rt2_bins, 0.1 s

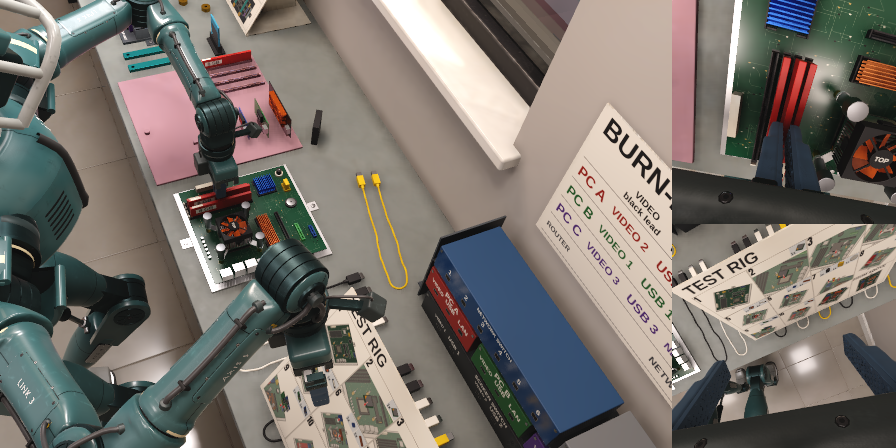R 446 -401 362, 17 -1 -98, -4 -100 0, 110. L 401 131 65, 0 -1 -100, 17 -99 1, 5. Base. Camera 296 -757 1170, 23 55 -80, 96 -25 11

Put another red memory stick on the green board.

0 128 128 128 128 128 128 0 128 128 126 128 128 128 255 128 128 128
